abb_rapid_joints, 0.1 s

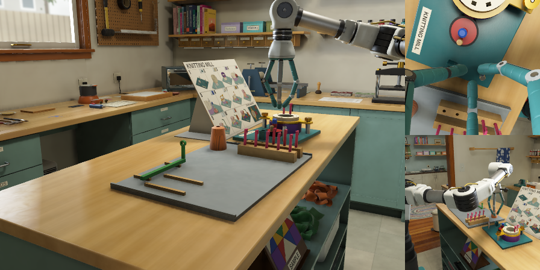R joints 103 70 -81 89 -90 106 40, 522 -423 131, 0 -3 -100, -93 37 -1, 18, tips 0 -15 199, 13 7 199, -13 8 200. Torso joints 277. Camera 278 780 311, 39 -89 -23, -92 -39 -1
MoveAbsJ [102.7,70.3,-80.6,89.2,-89.8,106.4,40.3], vmax, fine, tool0;
g_MoveTo 17.7;
Set_thumb [0.0,-15.3,199.3];
Set_index [13.5,7.4,199.2];
Set_middle [-13.0,7.6,199.5];
Set_torso [277.1];

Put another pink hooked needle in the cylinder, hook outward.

MoveAbsJ [101.3,65.9,-79.4,96.3,-86.3,105.6,59.8], vmax, fine, tool0;
Set_thumb [0.0,-14.9,199.4];
Set_index [13.3,7.2,199.2];
Set_middle [-12.5,7.7,199.5];
